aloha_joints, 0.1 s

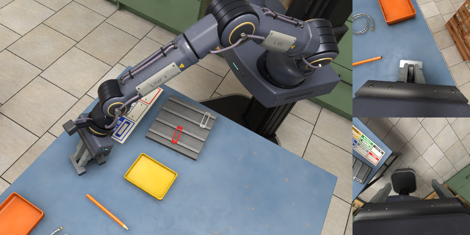R joints -16 13 3 93 -20 81 23, 421 -173 287, 0 0 -100, 0 -100 0, 110. L joints -6 65 -23 58 -11 29 19, 737 266 28, 48 13 -87, 26 -97 0, 16. Torso joints 513. Camera 701 684 811, -27 -50 -82, -94 32 11
[-0.109, 1.136, -0.399, 1.005, -0.186, 0.506, 0.338, 0.15, -0.282, 0.234, 0.045, 1.620, -0.347, 1.414, 0.403, 1.00, 0.513]

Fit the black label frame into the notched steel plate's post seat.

[-0.104, 1.136, -0.392, 1.004, -0.187, 0.505, 0.327, 0.28, -0.282, 0.235, 0.045, 1.620, -0.347, 1.414, 0.403, 1.00, 0.513]
